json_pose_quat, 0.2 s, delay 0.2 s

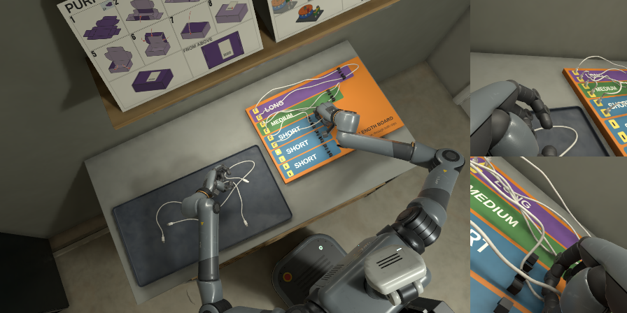R 569 -380 33, -1 0 -100, 97 -23 -1, 0, tips 16 41 108, 24 50 109, 6 44 67, -13 42 59. L 599 78 114, -35 -68 -64, -93 32 18, 9, tips 17 -28 107, 26 -65 109, 6 -44 75, -13 -40 67. Base. Camera 286 218 1508, 25 -14 -96, -63 -77 -5
{"right": {"position": [0.569, -0.380, 0.033], "rotation": [0.004, -0.785, -0.620, 0.002], "gripper": 0.000, "thumb": [0.016, 0.041, 0.108], "index": [0.024, 0.050, 0.109], "middle": [0.006, 0.044, 0.067], "ring": [-0.013, 0.042, 0.059]}, "left": {"position": [0.599, 0.078, 0.114], "rotation": [0.386, 0.555, -0.715, 0.177], "gripper": 0.009, "thumb": [0.017, -0.028, 0.107], "index": [0.026, -0.065, 0.109], "middle": [0.006, -0.044, 0.075], "ring": [-0.013, -0.040, 0.067]}, "base": [0.000, 0.000, 0.000]}

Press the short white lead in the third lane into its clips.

{"right": {"position": [0.571, -0.391, 0.033], "rotation": [0.006, -0.761, -0.649, -0.001], "thumb": [0.018, 0.045, 0.106], "index": [0.024, 0.046, 0.106], "ring": [-0.013, 0.042, 0.060]}, "left": {"index": [0.025, -0.065, 0.109]}}
